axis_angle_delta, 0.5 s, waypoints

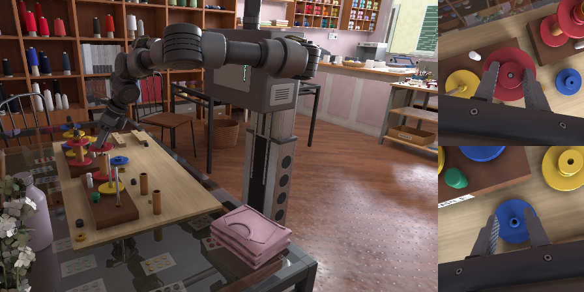R 473 -490 70, 46 -8 -88, -16 -99 0, 37. L 587 -127 176, 38 -28 -88, -59 -80 0, 34. Base. Camera 855 878 548, -57 -74 -36, -80 60 4

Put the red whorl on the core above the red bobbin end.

right position: 0.0 0.0 0.0
left position: 0.0 0.0 -3.1; rotation: -0.28 -0.95 -0.12 0.1; gripper: 0.0
base: 0.0 0.0 0.0
